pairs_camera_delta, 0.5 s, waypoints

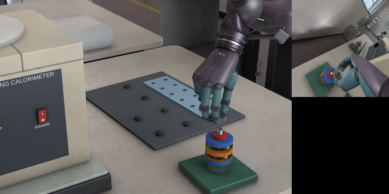R 156 36 1036, 1 90 43, -61 35 -71, 28, tips 15 24 124, 24 66 125, 7 67 125, -10 43 56, -22 42 51. Base. Camera 631, -1 -90 -43

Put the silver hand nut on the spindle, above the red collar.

position x=+4 y=+9 z=-6 rotation rx=-0.4 ry=+0.0 rz=-0.4 grip=-15 thumb thumb_x=+2 thumb_y=+15 thumb_z=-4 index index_x=-1 index_y=-9 index_z=-3 middle middle_x=+0 middle_y=-6 middle_z=-2 ring ring_x=+0 ring_y=+0 ring_z=+0 little little_x=+0 little_y=+0 little_z=+0 | base forward=+0 left=+0 turn_left=+0.0
